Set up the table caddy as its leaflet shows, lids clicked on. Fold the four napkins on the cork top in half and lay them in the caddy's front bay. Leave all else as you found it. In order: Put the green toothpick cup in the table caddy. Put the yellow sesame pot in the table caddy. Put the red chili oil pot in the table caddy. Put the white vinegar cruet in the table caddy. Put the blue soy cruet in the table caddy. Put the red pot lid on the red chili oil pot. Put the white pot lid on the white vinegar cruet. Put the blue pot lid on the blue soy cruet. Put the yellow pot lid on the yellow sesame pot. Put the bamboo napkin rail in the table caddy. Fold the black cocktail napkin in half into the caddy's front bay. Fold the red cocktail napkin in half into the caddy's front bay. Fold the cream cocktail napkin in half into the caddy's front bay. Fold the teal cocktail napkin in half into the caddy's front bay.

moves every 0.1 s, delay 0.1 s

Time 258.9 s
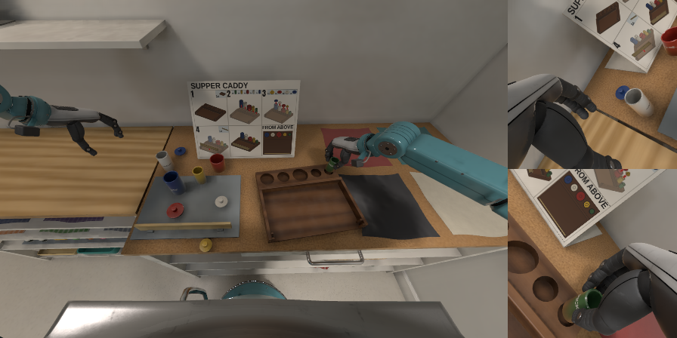C552 R572619346500600502466498594024t516527625i521565625m504568626e621565262 L387590342501600500457500410070t515496625i521410626m504411625e367549251 E500552

hold
hold
hold
R500500499500500498500
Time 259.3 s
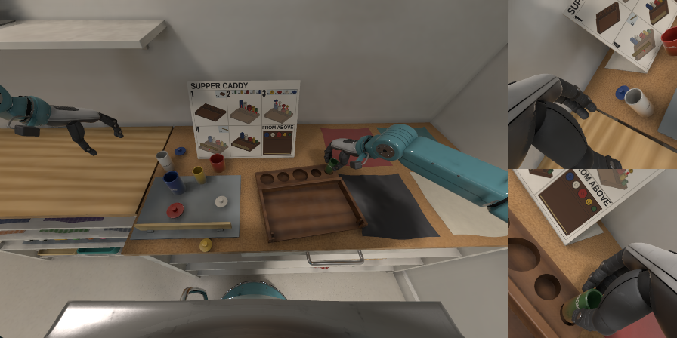C552 R572621346500600502466498594024t516527625i521565625m504568626e620565262 L387590342501600500457500410070t515496625i521410626m504411625e367549251 E500552

R499500499501500496500
R499501500
R500502500
R500503500
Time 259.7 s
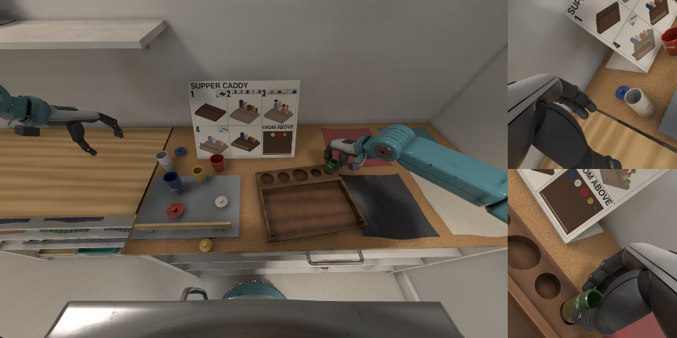C552 R572621345503600503466499594024t516527625i521565625m504568626e620565262 L387590342501600500457500410070t515496625i521410626m504411625e368549251 E500552

R500504500
R500505500
R500506500
R500506500
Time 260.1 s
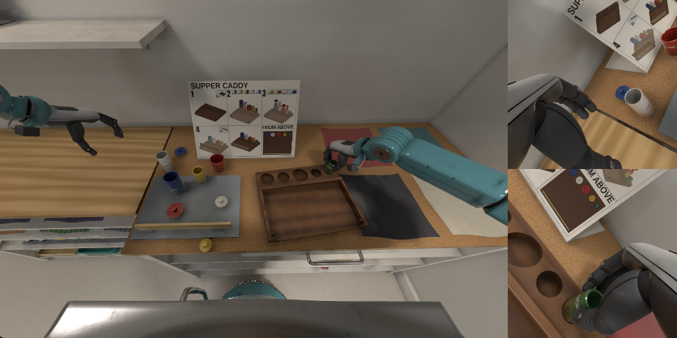C552 R572623345503600502466499594024t516527625i521565625m504568626e620566262 L387590342501600500457500410070t515496625i521410626m504411625e367549251 E500552

R500506500
R500505500
R500504500
R500503500
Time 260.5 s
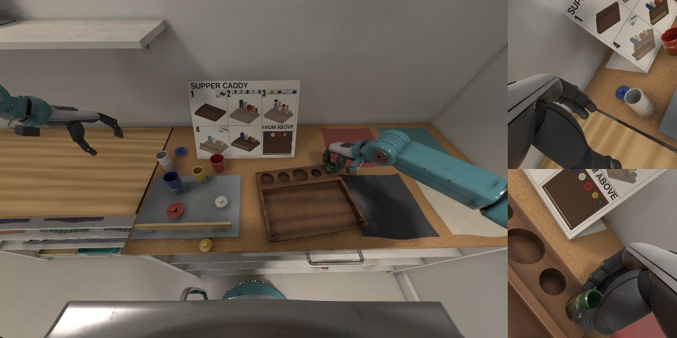C552 R572625345503600502466499594024t516527625i521565625m504568626e619567262 L387590342501600500457500410070t515496625i521410626m504411625e367549251 E500552

R500502500
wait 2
R500500500
R500501500
R500502500
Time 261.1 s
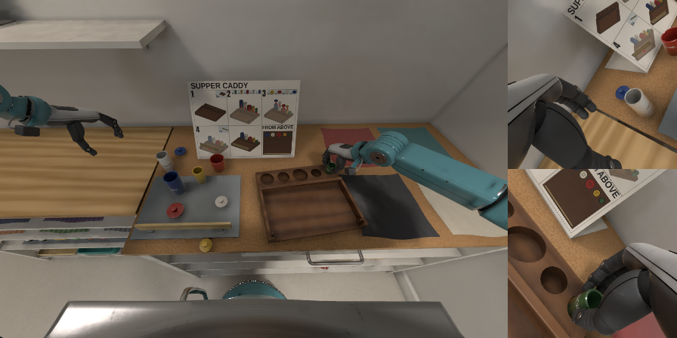C552 R572626346503600502466499594024t516527625i521565625m504568626e619568262 L387590342501600500457500410070t515496625i521410626m504411625e367549251 E500552

hold
R500500499
Rt499512497m501494498
R500499500t499511498i499495499
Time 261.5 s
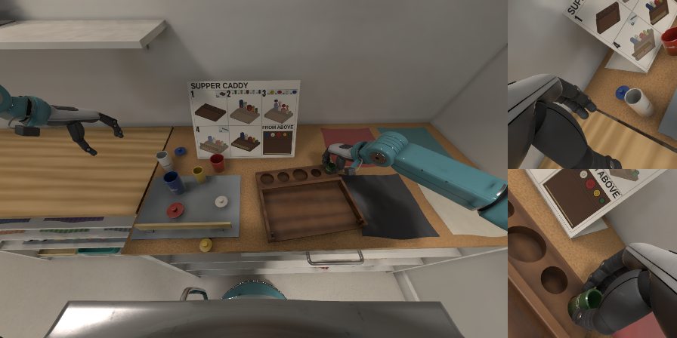C552 R572626345503600503466499594024t516527624i521565625m504568626e619568262 L387590342501600500457500410070t515496625i521410626m504411625e368549251 E500552

hold
hold
Rt500511497
hold
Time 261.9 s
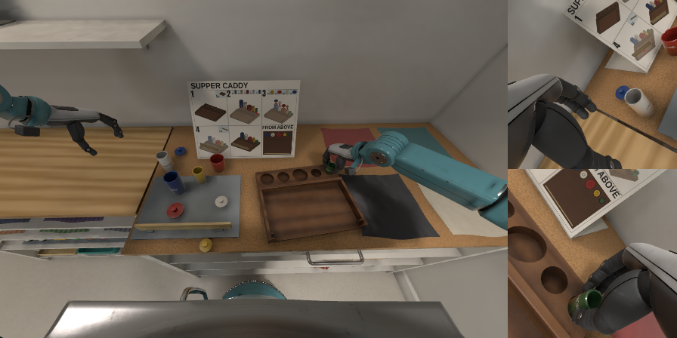C552 R572626345503600502466499594025t515527625i521565625m504568626e619568262 L387590342501600500457500410070t515496625i521410626m504411625e367549251 E500552

R500500500t500506499i500497499m500497499
Rt500500501i500499500m500499500
Rt500499500i500501500m500501500
Rt500499500i500502500m500502500
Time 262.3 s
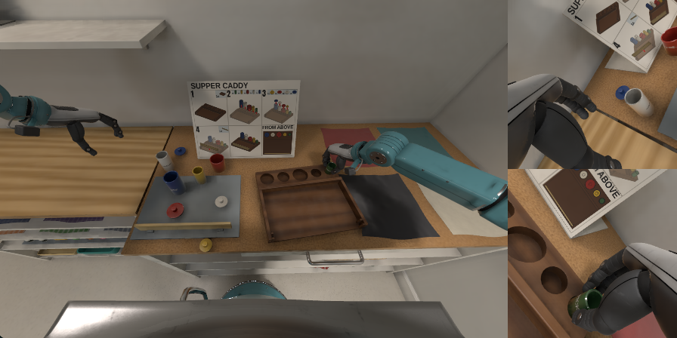C552 R572626345503600503466499594026t515526625i521565625m504568626e619568262 L387590342501600500457500410070t515496625i521410626m504411625e367549251 E500552

Rt500498499i500503500m500503500
Rt500497500i500503500m500503500
Rt500492499i500508500m500508499
Rt500488499i500513500m500512499
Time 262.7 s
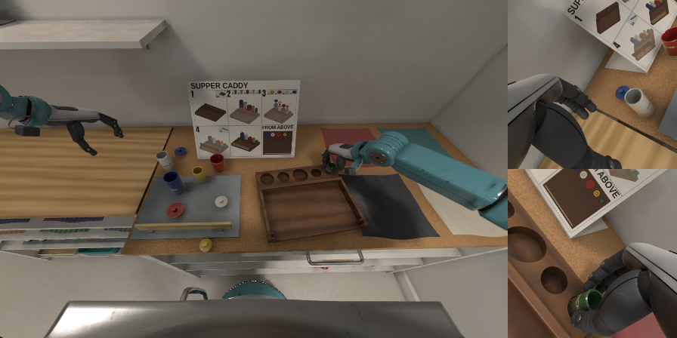C552 R572626345503600503466499594031t515524625i521568625m504571626e619568262 L387590342501600500457500410070t515496625i521410626m504411625e367549251 E500552

Rm500509500
Rt500494500
hold
hold
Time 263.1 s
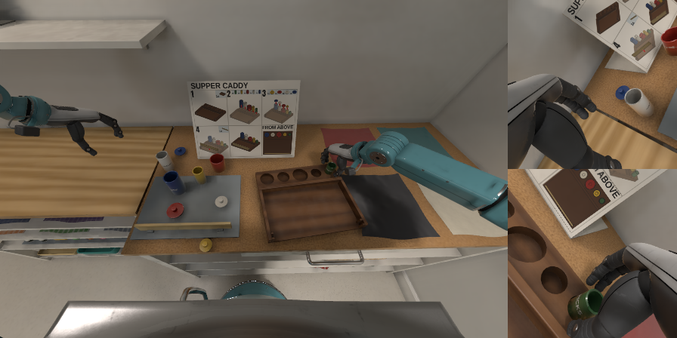C552 R572626345503600502466499594054t515512624i521581625m504582626e619568262 L387590342501600500457500410070t515496625i521410626m504411625e367549251 E500552

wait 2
R500496500
R500490500t500501500
R500483500
R499478500
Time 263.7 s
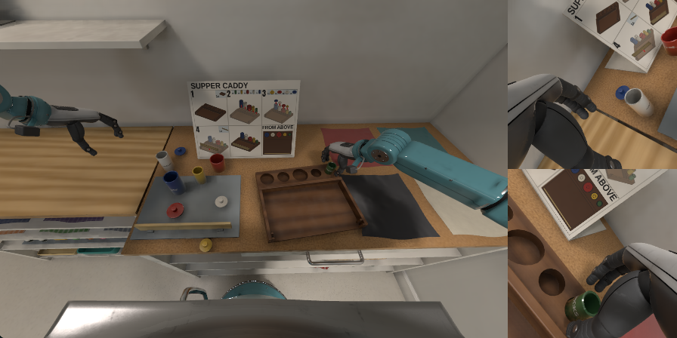C552 R572623345503600503466499594054t515512624i521581625m504582626e620567262 L387590342501600500457500410070t515496625i521410626m504411625e367549251 E500552

R496472500
R491468500
R478474498499499500500e496492512
R466483497499498500500
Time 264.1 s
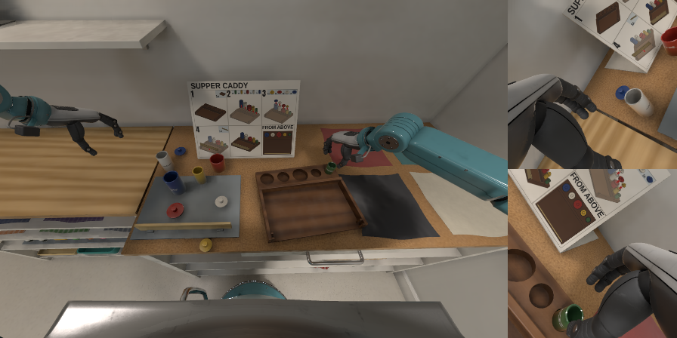C552 R569611345503600503466499594054t515513624i521581625m504582626e620563263 L387590342500600500457500410070t515496625i521410626m504411625e367549251 E500552

R459492497499498500500
R456497497500498500500
R455499497500498500500
R456499497500498501500
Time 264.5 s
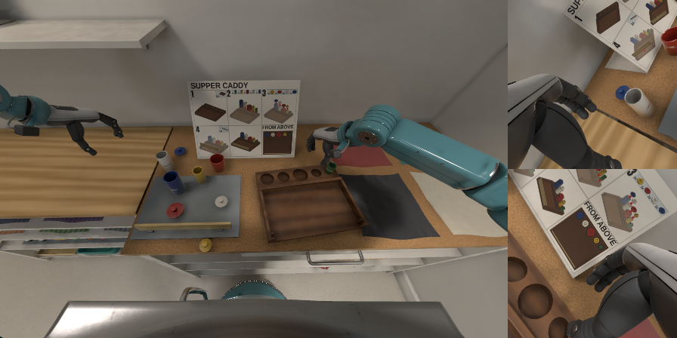C552 R549608344503600502463499593054t515513624i521581625m504582626e612566273 L387590342500600500457500410070t515496625i521410626m504411625e367549251 E500552

R456499497500497501500
R456499497
R456499497499498500500
R456499496499498500500e471503519
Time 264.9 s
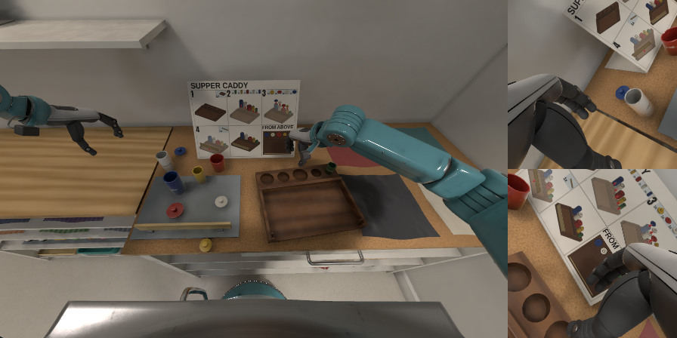C552 R530607343503600501460500592054t515513624i521581625m504582626e600569282 L387590342500600500457500410070t515496625i521410626m504411625e367549251 E500552

R456499496500497500500
R456498497500497501500
R456499497500498501500
R456499497500498501500
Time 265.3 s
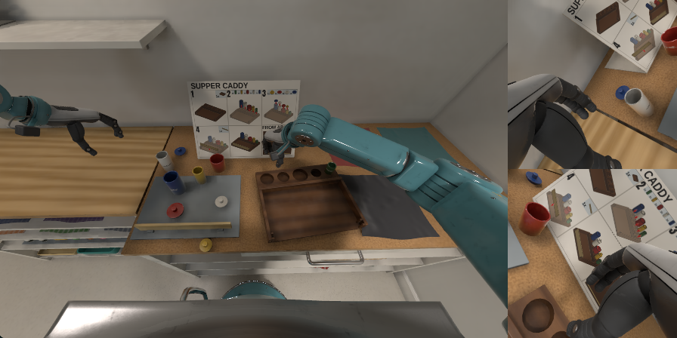C552 R514607342502600501457500590054t515513624i521581625m504582626e590571288 L387590342500600500457500410070t515496625i521410626m504411625e367549251 E500552

R456499497500498500500
R456499496500498500500
R456498496500498501500e464497509
R456498497500497501500e464495508
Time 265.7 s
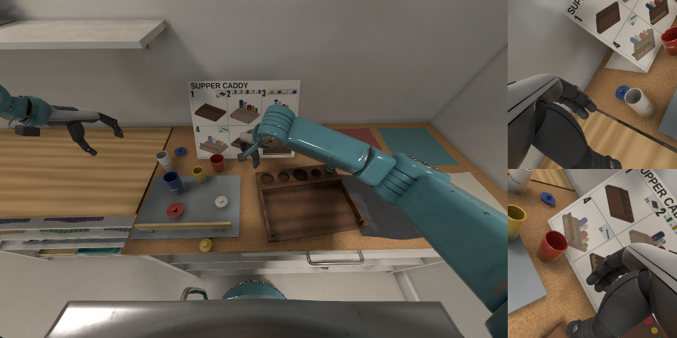C552 R492607340502600500454500589054t515513624i521581625m504582626e571571294 L387590342500600500457500410070t515496625i521410626m504411625e368549251 E500552

R456499497
R456499497500498500500
R456498497500497501500
R456499496500497501500e463488502
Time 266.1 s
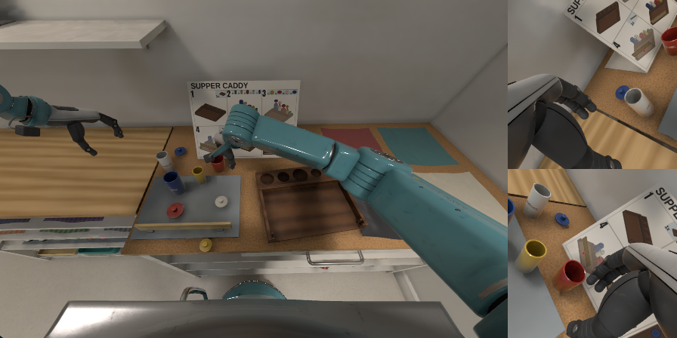C552 R476606339502600500451501587054t515513624i521581625m504582626e558570295 L387590342500600500457500410070t515496625i521410626m504411625e368549251 E500552

R456500496500497501500e464478504
R457502497e465472503
R463508499500499501500e467477499
R470514500e470485495
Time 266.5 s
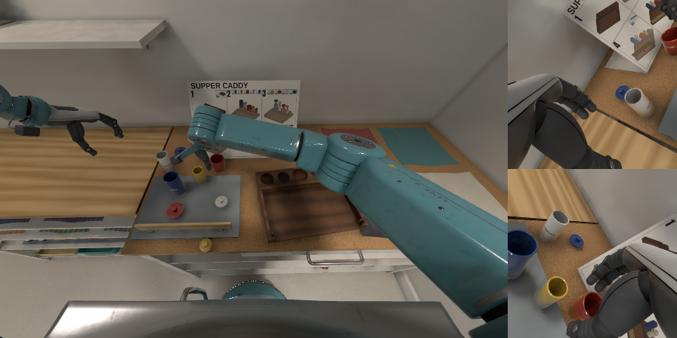C552 R457607338501600500448501586054t515513624i521581625m504582626e542562296 L387590342500600500457500410070t515496625i521410626m504411625e368549251 E500552

R479518502e477496493
R487518502
R493514502
R496509501
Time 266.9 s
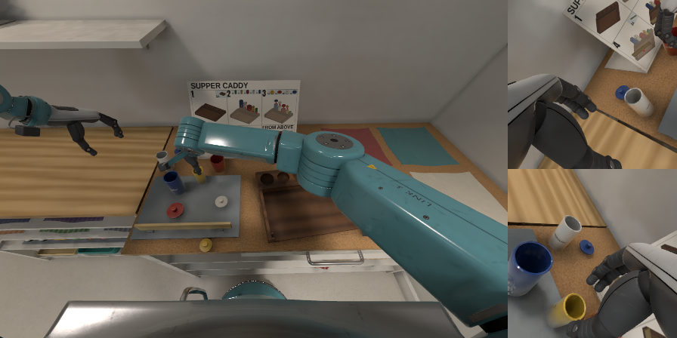C552 R449614339501600499448501586054t515513624i521581625m504582626e531559294 L387590342500600500457500410070t515496625i521410626m504411625e368549251 E500552

hold
R500502500
hold
hold
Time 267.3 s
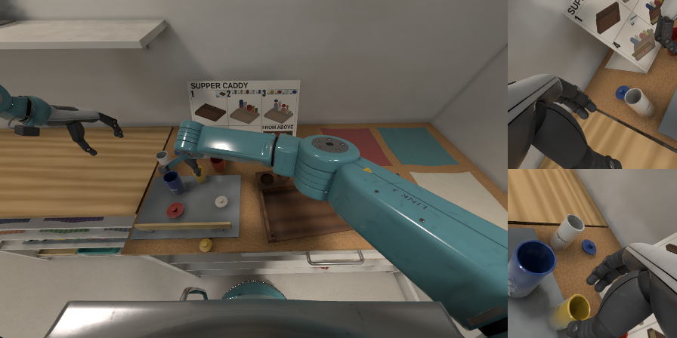C552 R449616339500600500448500586054t515513624i521581625m504582626e530560293 L387590342501600500457500410070t515496625i521410626m504411625e367549251 E500552

hold
R500508500
R500516500501499500500
R500519500
R500518500
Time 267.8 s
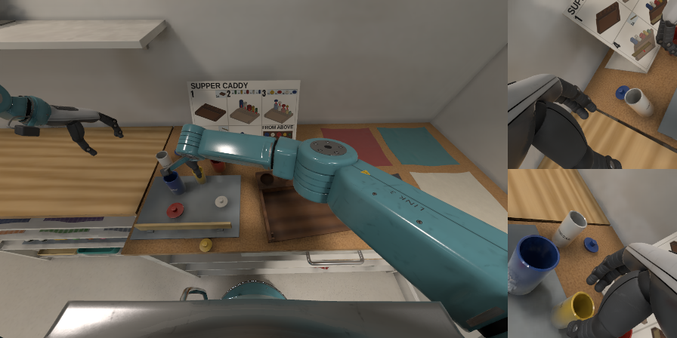C552 R449620339500600500447500585054t515513624i521581625m504582626e529563292 L387590342501600500457500410070t515496625i521410626m504411625e367549251 E500552

R500512500
hold
hold
hold
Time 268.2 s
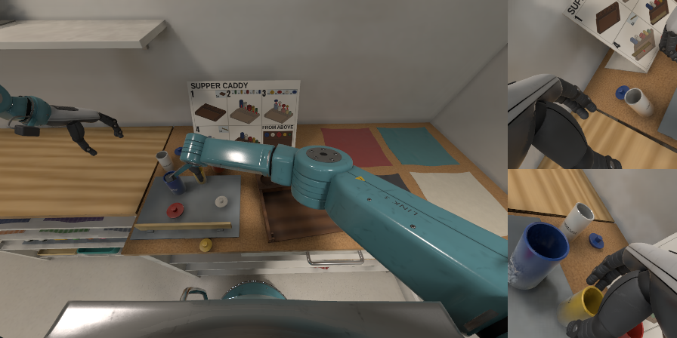C552 R449624339500600501447500585054t515513624i521581625m504582626e529564291 L387590342501600500457500410070t515496625i521410626m504411625e367549251 E500552

Rt500505500i500495500m500495500
hold
Rt500505500i500495500m500494500
Rt500504500i500495500m500494500
Rt500504500i500495500m500494500
